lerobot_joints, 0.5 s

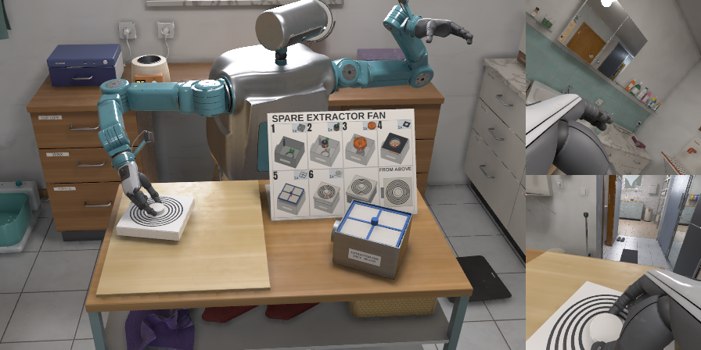R joints 107 133 -97 123 104 -42 26, 333 -502 944, 31 50 -81, 85 -52 0, 24, tips 15 20 124, 15 72 125, 7 44 66. L joints 36 79 45 141 63 -92 128, 404 389 1309, 91 -40 -11, -41 -91 -5, 96, tips 15 12 123, 21 -106 124, 4 -106 125. Torso joints 222. Base. Camera 1605 -817 1818, -76 39 -52, 45 89 1
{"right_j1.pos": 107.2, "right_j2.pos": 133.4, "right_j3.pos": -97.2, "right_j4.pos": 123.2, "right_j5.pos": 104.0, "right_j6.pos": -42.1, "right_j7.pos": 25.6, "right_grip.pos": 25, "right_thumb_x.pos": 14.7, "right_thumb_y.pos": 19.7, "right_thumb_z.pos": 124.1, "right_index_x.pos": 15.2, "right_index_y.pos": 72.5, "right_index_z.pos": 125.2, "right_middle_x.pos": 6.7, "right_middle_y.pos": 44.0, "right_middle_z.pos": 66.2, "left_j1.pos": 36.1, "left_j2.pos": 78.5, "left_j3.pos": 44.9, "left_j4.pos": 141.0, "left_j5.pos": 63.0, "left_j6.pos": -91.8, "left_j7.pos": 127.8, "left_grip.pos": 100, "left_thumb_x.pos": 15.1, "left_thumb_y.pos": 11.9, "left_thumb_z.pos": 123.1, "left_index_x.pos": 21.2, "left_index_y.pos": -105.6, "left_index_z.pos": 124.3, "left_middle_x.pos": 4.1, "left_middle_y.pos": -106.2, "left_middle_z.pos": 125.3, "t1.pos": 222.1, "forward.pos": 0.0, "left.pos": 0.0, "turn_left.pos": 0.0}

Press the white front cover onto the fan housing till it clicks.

{"right_j1.pos": 100.7, "right_j2.pos": 116.6, "right_j3.pos": -80.5, "right_j4.pos": 123.8, "right_j5.pos": 91.6, "right_j6.pos": -47.1, "right_j7.pos": 55.2, "right_grip.pos": 9, "right_thumb_x.pos": 16.1, "right_thumb_y.pos": 38.2, "right_thumb_z.pos": 120.1, "right_index_x.pos": 17.3, "right_index_y.pos": 54.5, "right_index_z.pos": 121.1, "right_middle_x.pos": 6.7, "right_middle_y.pos": 45.0, "right_middle_z.pos": 62.7, "left_j1.pos": 36.0, "left_j2.pos": 78.3, "left_j3.pos": 44.9, "left_j4.pos": 141.0, "left_j5.pos": 62.9, "left_j6.pos": -91.8, "left_j7.pos": 127.7, "left_grip.pos": 100, "left_thumb_x.pos": 15.1, "left_thumb_y.pos": 11.9, "left_thumb_z.pos": 123.1, "left_index_x.pos": 21.2, "left_index_y.pos": -105.6, "left_index_z.pos": 124.3, "left_middle_x.pos": 4.1, "left_middle_y.pos": -106.1, "left_middle_z.pos": 125.3, "t1.pos": 222.7, "forward.pos": -0.1, "left.pos": -0.1, "turn_left.pos": 0.0}
